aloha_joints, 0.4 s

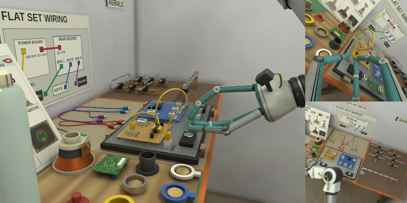R joints 142 -11 -109 109 -123 94 21, 622 152 841, 90 -6 -42, 5 -97 24, 16, tips 0 -26 199, 8 4 200, -7 4 199. Torso joints 116. Base. Camera 539 671 1042, 32 -90 -29, -94 -34 1
[2.472, -0.189, -1.897, 1.898, -2.143, 1.635, 0.368, 0.09, 0.000, -0.026, 0.199, 0.008, 0.004, 0.200, -0.007, 0.004, 0.199, 0.116, 0.000, 0.000, 0.000]

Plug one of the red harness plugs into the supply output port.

[2.471, -0.020, -1.816, 1.925, -2.005, 1.553, 0.273, 0.09, 0.000, -0.027, 0.199, 0.008, 0.004, 0.200, -0.008, 0.004, 0.200, 0.116, 0.000, 0.000, 0.000]
